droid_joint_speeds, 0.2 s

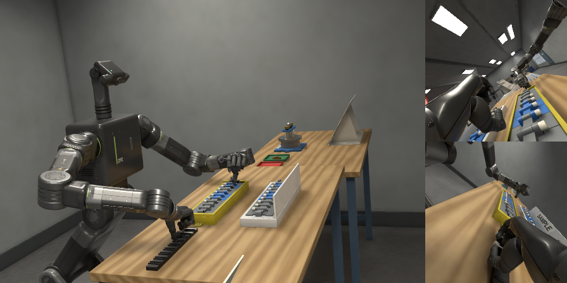R joints 69 67 -82 92 135 -63 -86, 412 -259 7, -1 27 -96, -1 96 27, 9, tips 19 30 106, 18 64 107, 7 44 74, -10 40 66, -22 39 59. L joints 36 36 -28 86 132 -64 -78, 477 99 103, 8 -82 -57, -6 57 -82, 22, tips 17 -22 107, 17 -73 108, 7 -44 74, -10 -40 66, -21 -39 59. Torso joints 294. Base. Camera 1112 -1603 580, -37 91 -18, 93 36 -11

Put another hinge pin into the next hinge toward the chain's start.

[0.00, 0.00, 0.00, 0.00, 0.00, 0.00, 0.00, 0.97, -0.002, 0.028, -0.001, 0.000, -0.025, 0.000, 0.000, 0.000, 0.000, 0.000, 0.000, 0.000, 0.000, 0.000, 0.000, 0.00, 0.00, 0.00, 0.00, 0.00, 0.00, 0.00, 0.77, 0.000, 0.000, 0.000, 0.000, 0.000, 0.000, 0.000, 0.000, 0.000, 0.000, 0.000, 0.000, 0.000, 0.000, 0.000, 0.000, 0.000, 0.000, 0.00]
